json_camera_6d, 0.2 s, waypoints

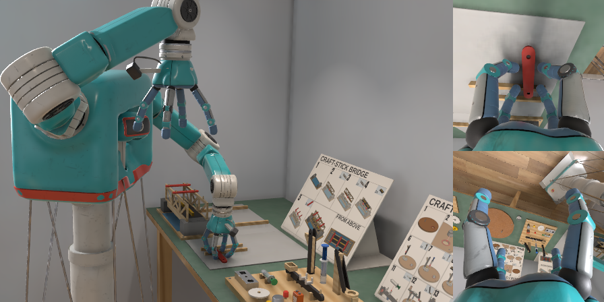R -97 -45 1076, -2 98 18, 13 -18 98, 126, tips 0 -73 123, 72 0 123, 0 72 123, -72 0 123. L -22 306 1730, -7 95 30, -35 26 -90, 42, tips 0 28 123, 28 0 123, 0 -28 123, -28 0 123. Base. Camera 633, 2 -98 -18
{"right": {"position": [-0.097, -0.045, 1.076], "rotation": [-0.991, -0.047, 0.123, 0.130, -0.177, 0.976], "gripper": 0.126, "thumb": [0.000, -0.073, 0.123], "index": [0.072, 0.000, 0.123], "middle": [0.000, 0.072, 0.123], "ring": [-0.072, 0.000, 0.123]}, "left": {"position": [-0.022, 0.306, 1.730], "rotation": [0.934, 0.168, -0.314, -0.349, 0.261, -0.900], "gripper": 0.042, "thumb": [0.000, 0.028, 0.123], "index": [0.028, 0.000, 0.123], "middle": [0.000, -0.028, 0.123], "ring": [-0.028, 0.000, 0.123]}, "base": [0.000, 0.000, 0.000]}

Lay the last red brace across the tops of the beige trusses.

{"right": {"position": [-0.097, -0.045, 1.076], "rotation": [-0.991, -0.046, 0.123, 0.130, -0.177, 0.976], "gripper": 0.126, "thumb": [0.000, -0.073, 0.123], "index": [0.072, 0.000, 0.123], "middle": [0.000, 0.072, 0.123], "ring": [-0.072, 0.000, 0.123]}, "left": {"position": [-0.022, 0.305, 1.729], "rotation": [0.934, 0.168, -0.314, -0.350, 0.261, -0.900], "gripper": 0.037, "thumb": [0.000, 0.024, 0.123], "index": [0.025, 0.000, 0.123], "middle": [0.000, -0.023, 0.123], "ring": [-0.024, 0.000, 0.123]}, "base": [0.000, 0.000, 0.000]}
